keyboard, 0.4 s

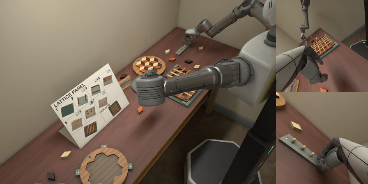R 383 1129 1661, 1 100 9, -78 -5 62, 0, tips 17 43 134, 26 58 135, 7 61 135, -11 44 69. L 75 1033 948, 3 100 4, -63 5 -78, 21, tips 14 -25 134, 17 -77 136, 7 -47 80, -11 -43 71. Base. Camera 1966, -1 71 70, 100 2 0

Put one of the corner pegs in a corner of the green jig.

R> r8 thumb -1 1 0 index 0 -1 0 middle 0 -1 0 ring 0 0 -4 L> x1
